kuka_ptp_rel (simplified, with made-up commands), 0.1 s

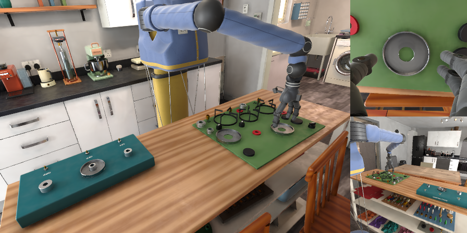R joints 92 6 -113 74 -70 8 70, 841 82 67, -1 -1 -100, 1 100 -1, 116, tips 0 -70 177, 15 68 178, -15 68 178. Torso joints 825. Base. Camera 1282 -837 584, -76 46 -47, 55 83 -7

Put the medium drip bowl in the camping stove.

PTP_REL {A1 -0.30, A2 -0.08, A3 -0.06, A4 -0.18, A5 0.14, A6 -0.21, A7 -0.07}
GRIP(116.8)
